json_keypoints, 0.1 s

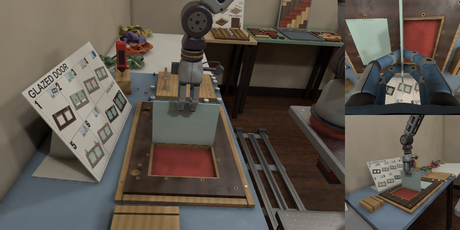R 736 -4 982, 1 -1 -100, 0 100 -1, 0, tips 19 -7 146, 18 6 146, -18 6 146, -18 -7 146. Base. Camera 800 653 1356, -3 -85 -53, -100 0 5
{"arm": {"points": [735.4, -3.0, 1102.5, 736.4, -14.4, 982.6, 736.4, 5.6, 982.4], "thumb": [18.5, -6.9, 145.8], "index": [18.4, 6.2, 146.1], "middle": [-18.4, 5.9, 146.0], "ring": [-18.4, -7.2, 145.8]}, "base": [0.0, 0.0, 0.000]}

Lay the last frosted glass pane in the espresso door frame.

{"arm": {"points": [736.2, 22.6, 1100.8, 736.7, -0.7, 982.7, 736.7, 19.4, 980.4], "thumb": [18.5, 18.8, 129.2], "index": [18.4, -31.6, 118.1], "middle": [-18.4, -31.0, 118.1], "ring": [-18.4, 29.8, 119.8]}}
